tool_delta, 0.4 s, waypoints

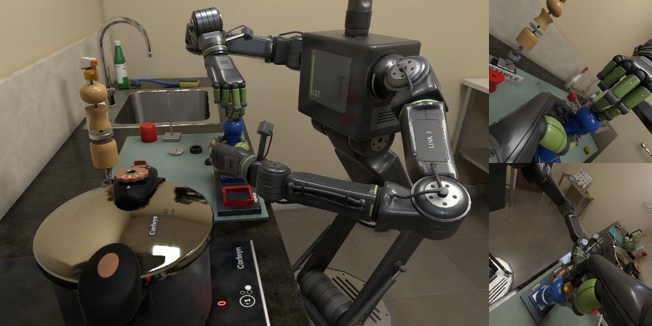R -30 290 861, -1 100 2, 47 3 -88, 15, tips 13 31 124, 25 60 126, 6 60 125, -10 41 59, -21 40 54. L -33 357 850, 8 8 99, 100 0 -8, 26, tips 15 -26 124, 21 -66 125, 3 -66 125, -13 -70 122, -28 -83 110. Base. Camera 487, 0 44 90, 100 0 0

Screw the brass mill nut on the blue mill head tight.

R499499500500500587486t504518494i497488496m500493497r499502497l500501498 L499501501500499499485t502471490i500517494m500514493r501504499l500499500 B500500500
